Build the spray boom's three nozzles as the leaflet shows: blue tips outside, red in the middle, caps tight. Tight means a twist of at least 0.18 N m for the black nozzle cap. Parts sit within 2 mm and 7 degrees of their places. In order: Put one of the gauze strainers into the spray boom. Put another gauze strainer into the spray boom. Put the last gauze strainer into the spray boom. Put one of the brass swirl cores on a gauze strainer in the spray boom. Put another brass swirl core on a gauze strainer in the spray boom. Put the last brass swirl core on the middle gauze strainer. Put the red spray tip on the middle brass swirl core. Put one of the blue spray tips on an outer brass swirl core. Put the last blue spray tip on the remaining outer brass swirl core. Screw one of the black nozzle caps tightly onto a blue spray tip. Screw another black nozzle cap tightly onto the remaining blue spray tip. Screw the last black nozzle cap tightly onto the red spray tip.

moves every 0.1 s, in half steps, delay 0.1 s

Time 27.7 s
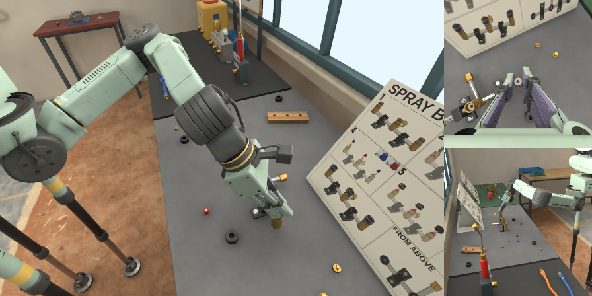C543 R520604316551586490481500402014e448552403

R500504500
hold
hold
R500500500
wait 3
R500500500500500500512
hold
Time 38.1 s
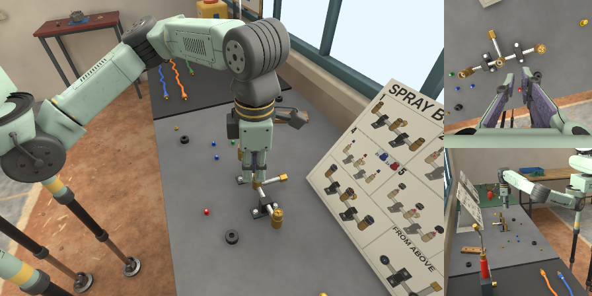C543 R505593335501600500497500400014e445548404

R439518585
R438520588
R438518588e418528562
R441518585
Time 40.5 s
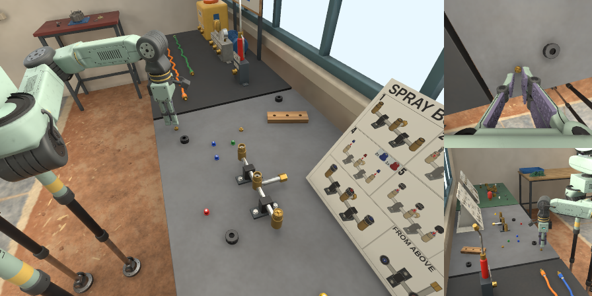C543 R446616416500600500497500400014e357568426

R500532500
R500532500
R500522500
R500512500
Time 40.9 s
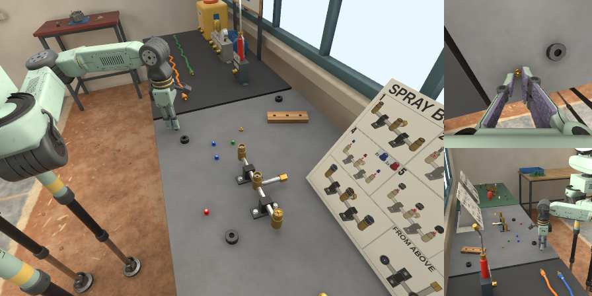C543 R446622416500600500497500400014e357571427

hold
hold
hold
R500500500500500500486
hold
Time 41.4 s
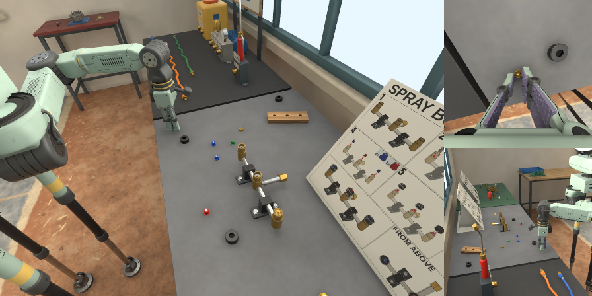C543 R446623416500600500497500400013e357571427

hold
hold
hold
hold
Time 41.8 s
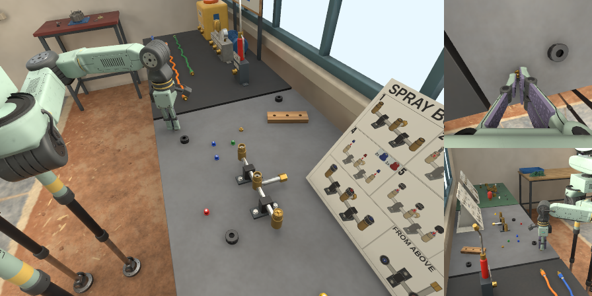C543 R446623416500600500497500400005e357571427

hold
hold
R500476500
R503452497
R521432482
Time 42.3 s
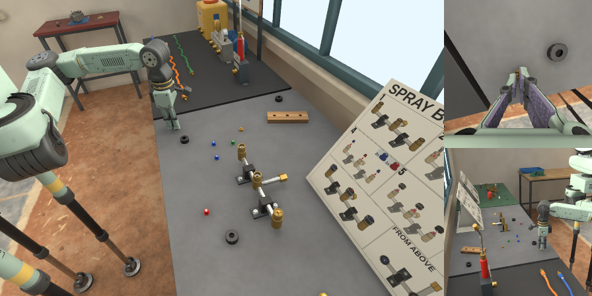C543 R446620416500600500497500400005e357569426

R540428465
R560440448500500500500
R575460437
R584472431
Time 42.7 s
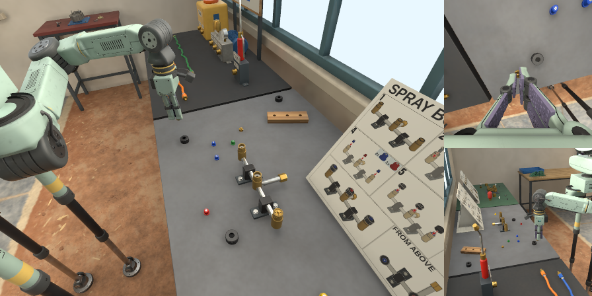C543 R456606408500600500497500400005e372559428

R585480429
R584482427
R582482427
R583482429
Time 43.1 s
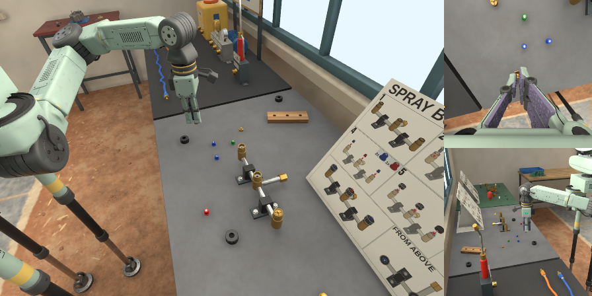C543 R474602393499600500497500400005e394553428

R585484429
R583484429
R580484428
R574490435
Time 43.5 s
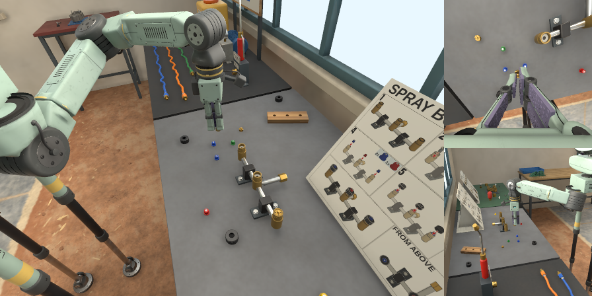C543 R491598378499600500497500400005e416548421

R564496446
R538510468
R518520486
R506518498
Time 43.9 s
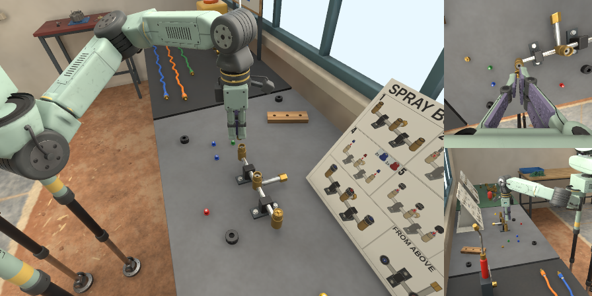C543 R502599368500600500497500400005e427548416

hold
hold
hold
R500508500
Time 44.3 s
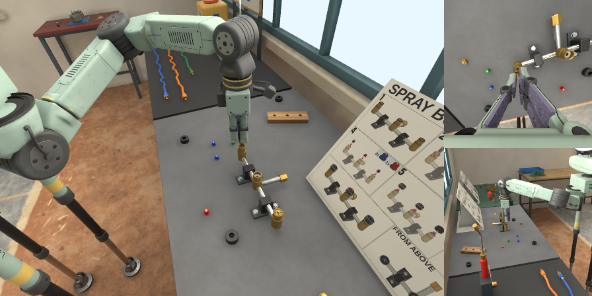C543 R503600368500600500497500400005e427548417

R500518500
R500520500
R501518502
R500514500
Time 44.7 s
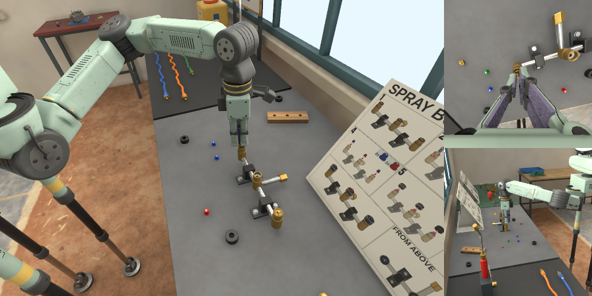C543 R503604368500600500497500400005e427550417

R500510500
hold
R500502500
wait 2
R500500500500500500510
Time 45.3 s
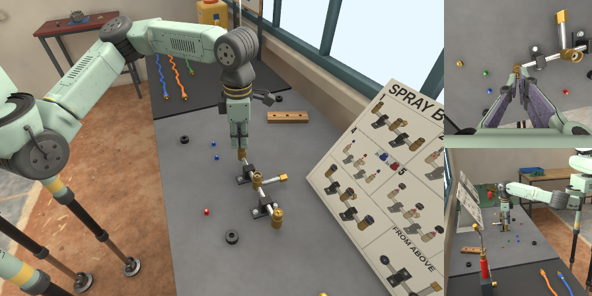C543 R503605368500600500497500400005e427550417

R500500500500500500508
hold
hold
hold
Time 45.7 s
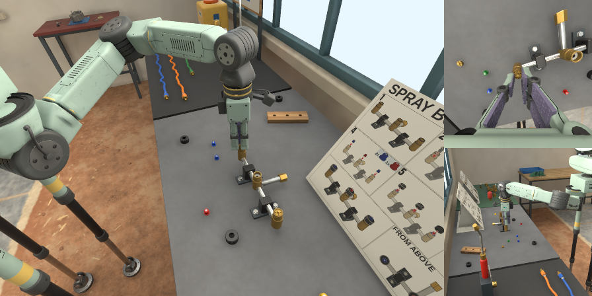C543 R503605368500600500497500400014e427550417

hold
R500480500
R501462506
R501458537
R503472573
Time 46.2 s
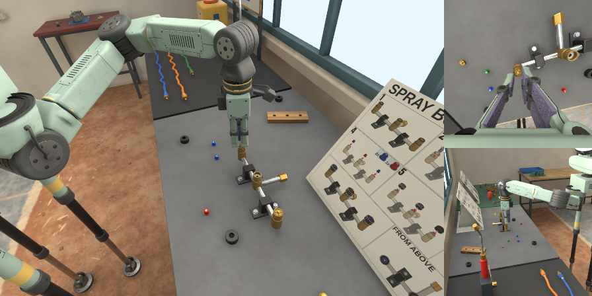C543 R503600369500600500497500400014e426548417

R506488593
R505504598
R504516601
R505522596
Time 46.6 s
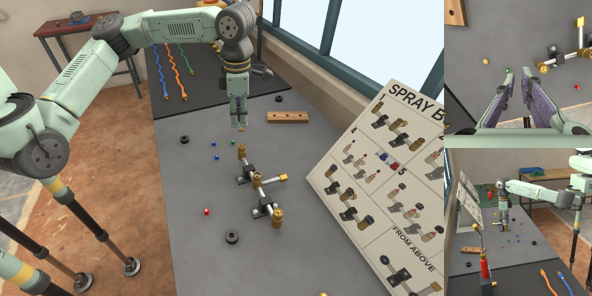C543 R504598389500600499497499400014e419551421

R505532596
R503544583
R502556556
R500562526
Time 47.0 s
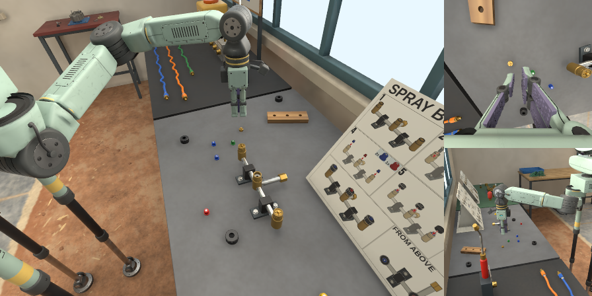C543 R504606407500600499497499400014e416557424

R501554508e498532510
R500536500
R499518498
hold
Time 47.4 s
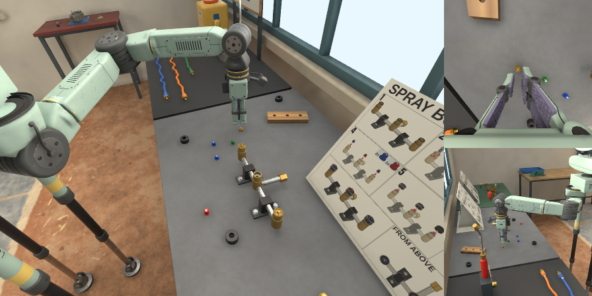C543 R504616409500600499497499400014e416561426

hold
hold
R502516499
R502532499
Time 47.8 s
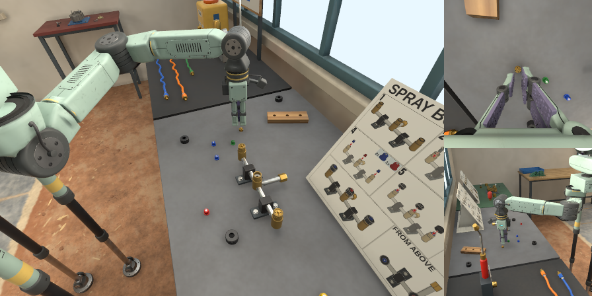C543 R504617409500600500497500400014e416562426

R500534500
R500522500
R500512500
hold
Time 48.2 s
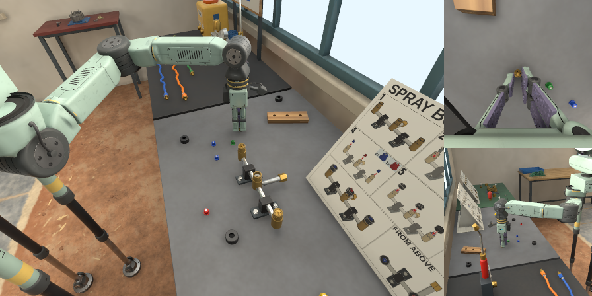C543 R505623409500600500497500400014e416564426

hold
hold
R500500500500500500486
hold
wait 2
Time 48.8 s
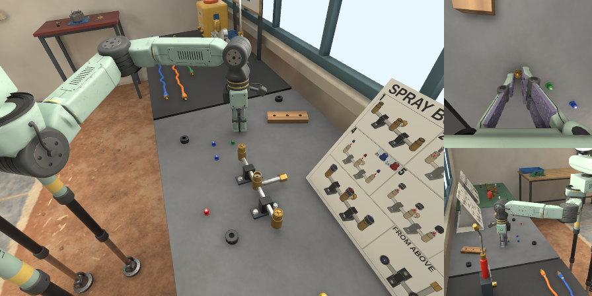C543 R505623409500600500497500400007e416564426

hold
hold
hold
hold
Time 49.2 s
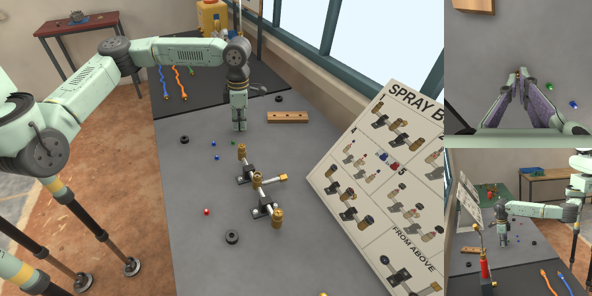C543 R505623409500600500497500400005e416564426

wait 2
R500478500
R501452497
R512430482
R524426459
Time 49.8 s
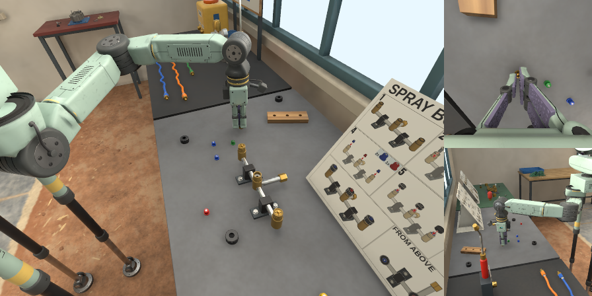C543 R505616409500600500498500400005e417560425

R538438436
R546458419
R546474406
R542478401
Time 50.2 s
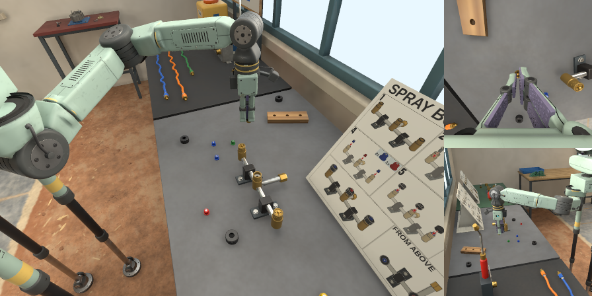C543 R513605394500600500497500400005e429554418

R528480399
R514480396
R499482396
R486482393
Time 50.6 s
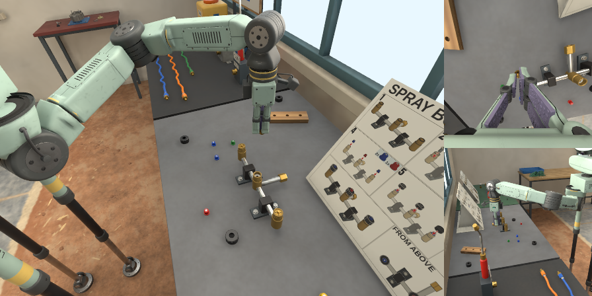C543 R518600373500600500498500400005e438551411

R476484395
R472486399
R473490412
R476496423
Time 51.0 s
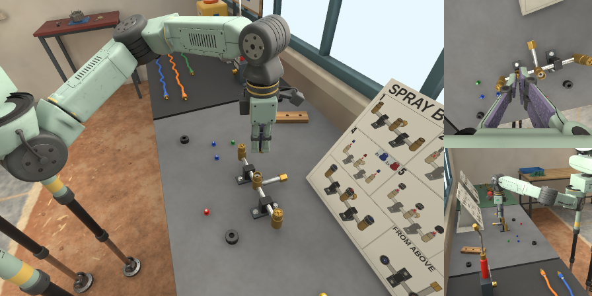C543 R513597351500600500497500400005e443547405

R486510454
R494520476
R498518494
hold
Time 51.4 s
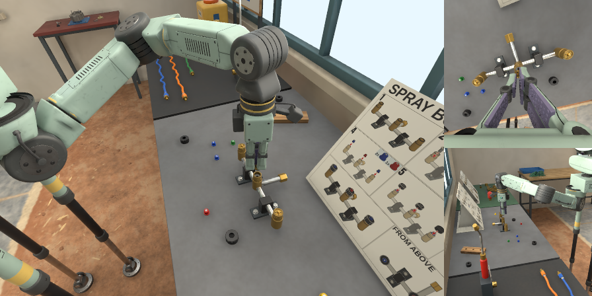C543 R511600342500600500497500400005e445547403

hold
R500500500
hold
R502510499
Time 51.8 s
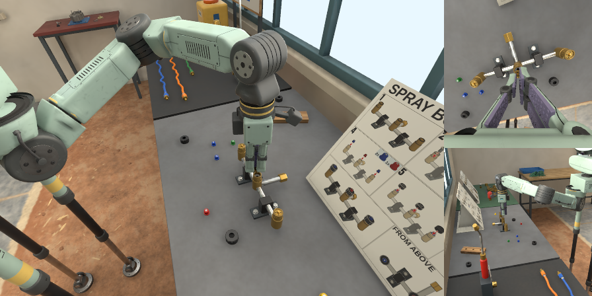C543 R511600342500600500497500400005e445547404

R502518499
R500520500
R500518500
R501514502
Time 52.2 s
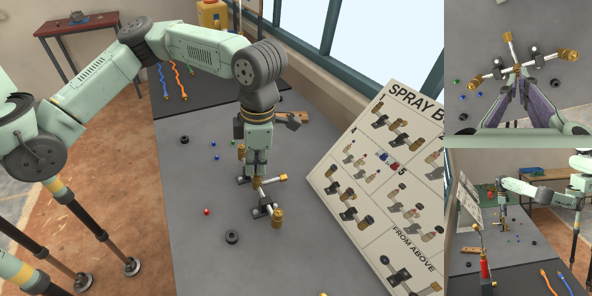C543 R511604342500600500497500400005e445549404

R500510500
hold
R500502500
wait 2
R500500500500500500510
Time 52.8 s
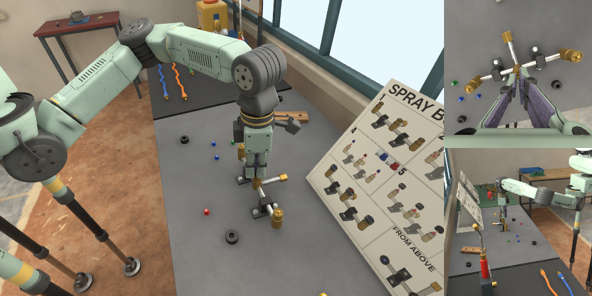C543 R511605342500600500497500400005e445549404

R500500500500500500508
hold
hold
hold
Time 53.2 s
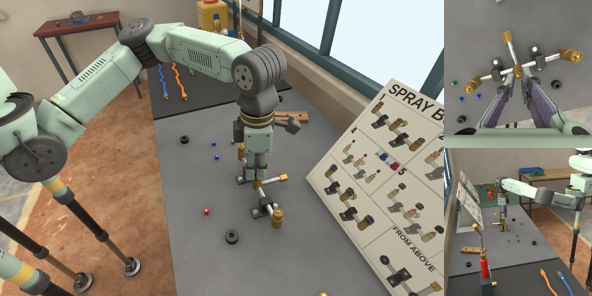C543 R511605342500600500497500400014e445549404

hold
R500478500501500497508
R493458499499500494500
R461458484498502486500e474502525
R426476469498506479500e463518540
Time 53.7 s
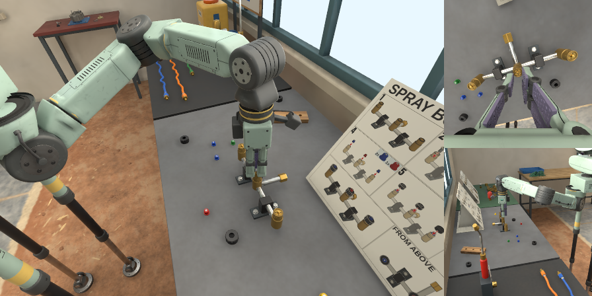C543 R510600342503600499498500400021e442548406

R406496460497506473500e452514545
R402512460499506472500e448504540
R406530460497506473500
R414546463498506475500
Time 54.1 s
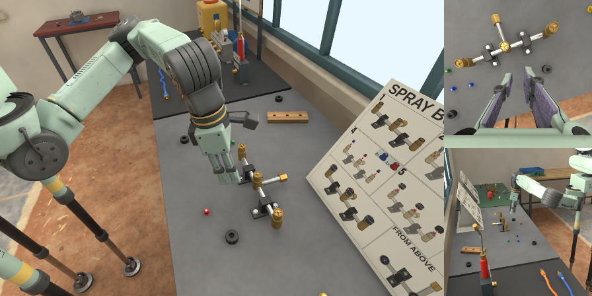C543 R491600334523597498493500400022e432550414

R441560475499506477500
R468568488498504481500
R489560494497502488500
R497540497498502494500
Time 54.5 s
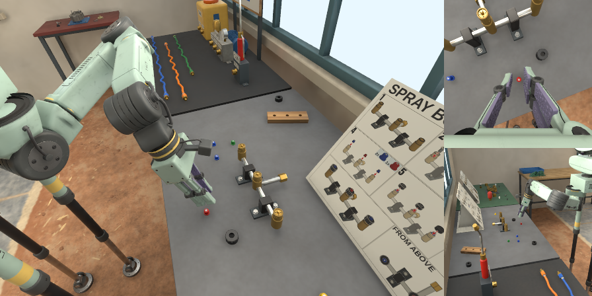C543 R480612329538592496490500401022e429553417

R500520500
R500506500
hold
hold
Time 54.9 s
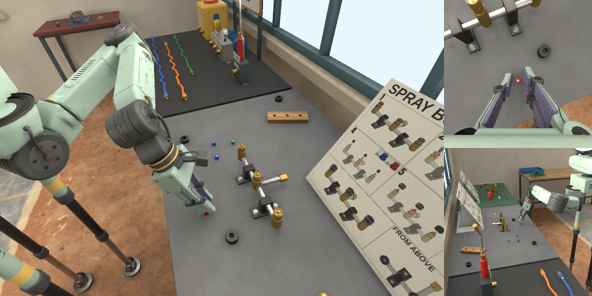C543 R480616329540592495489500401022e429554418

R500518500
R498534501
R498534501
R500522500
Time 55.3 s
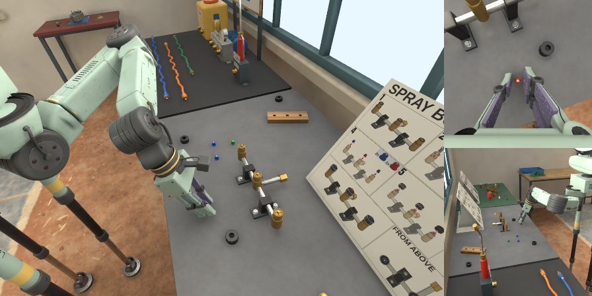C543 R480621329540592496489500401022e430556418

R500510500
hold
hold
hold
R500500500500500500485
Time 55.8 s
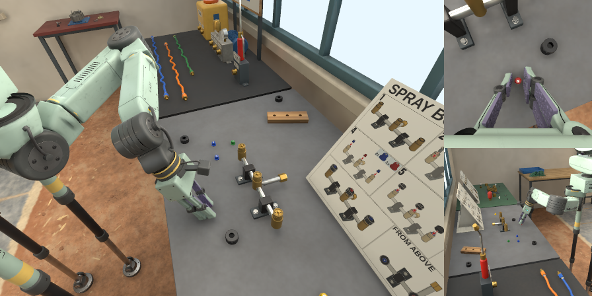C543 R480623329540592495489500401022e430557418

hold
hold
hold
hold
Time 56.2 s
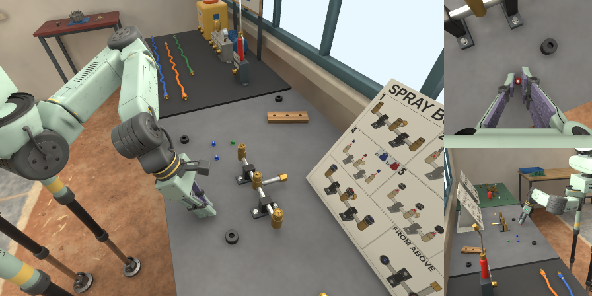C543 R480623329540592495489500401011e430557418

hold
hold
hold
R505482502
R511462504
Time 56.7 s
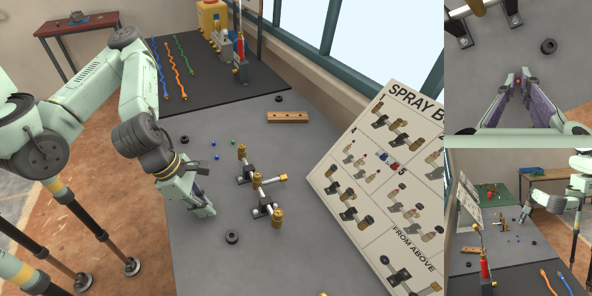C543 R480621329540592495489500401010e430556418

R532446512500498500500
R550440520500494500500
R563440525500492500500
R566438526502494499500
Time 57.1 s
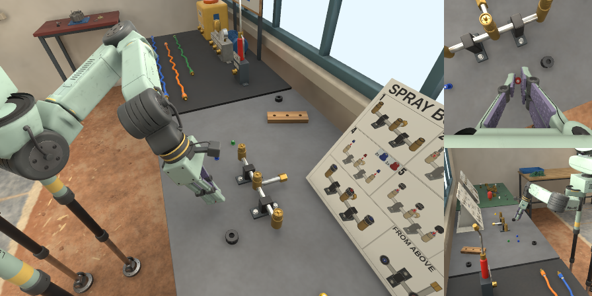C543 R489609333539592497492500400010e428552417

R568440527502494499500
R568442527500494500500
R570448526499494498500
R571454528501494497500
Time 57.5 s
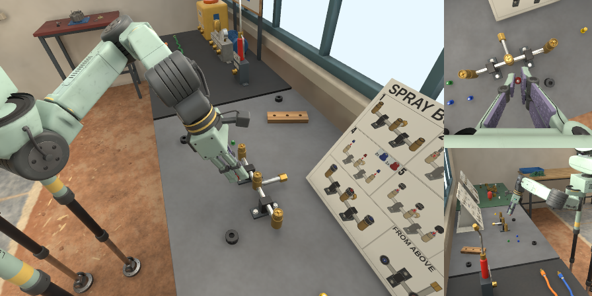C543 R504597339539592498496500400010e430549415

R555486522502494499500
R536520513
R518534507499496498500
R505530502499498498500
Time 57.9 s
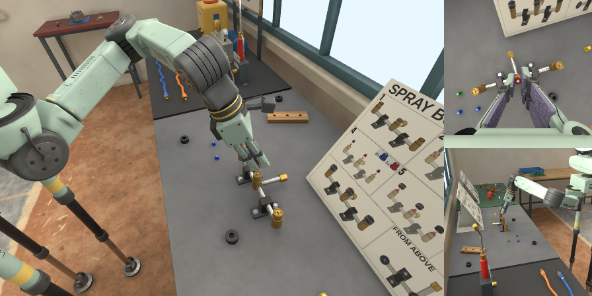C543 R512598342539592500500500400010e433550413

R500516500
R500506500
hold
hold
R500506500
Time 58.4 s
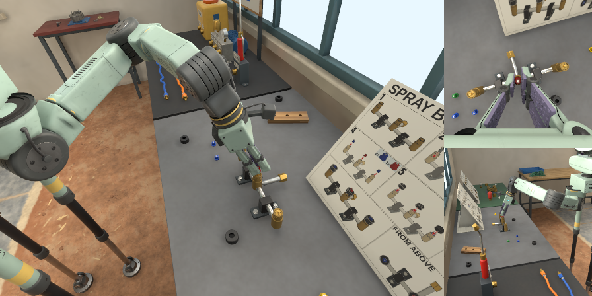C543 R512600342540592500500500400010e433551414

R500512500
R500512500
R500510500
R498508501
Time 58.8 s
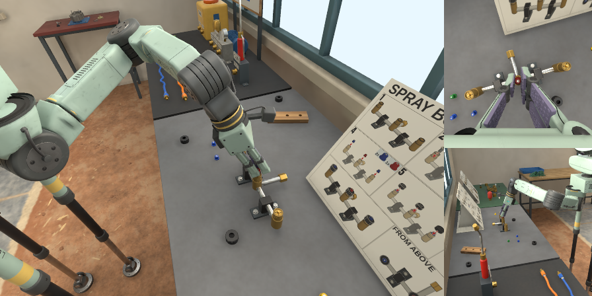C543 R513602342540592500500500400010e434552414

R498508501
R500504500
hold
hold
R500500500500500500511
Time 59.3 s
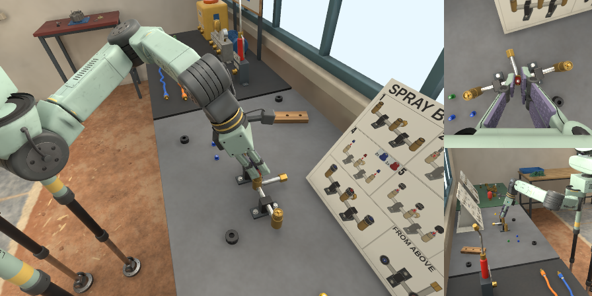C543 R512603342540592500500500400010e434552414

hold
hold
hold
hold
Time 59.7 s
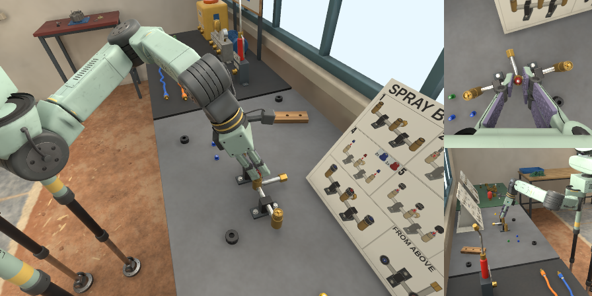C543 R512603342540592500500500400022e434552414

hold
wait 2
R498480505500498500500
R491460515500494500500
R472460547500488500500e459488520
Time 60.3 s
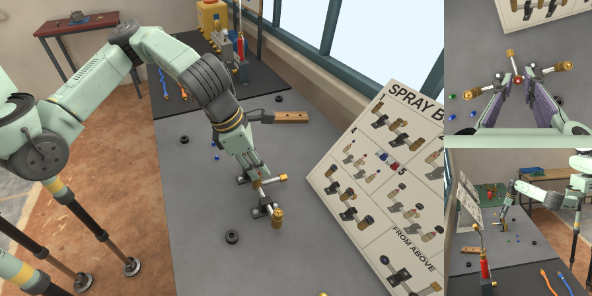C543 R512601343540592500501500400022e432550414

R455474578502482499500e430498539
R444486598502478499500
R444494596500478500500
R441498600500476500500
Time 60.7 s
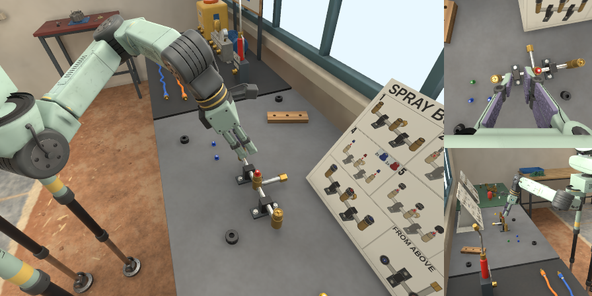C543 R502596359540591506514500401022e415550423

R441500600502476499500
R441504600502476499500
R444512596501478497500
R450536587501478497500
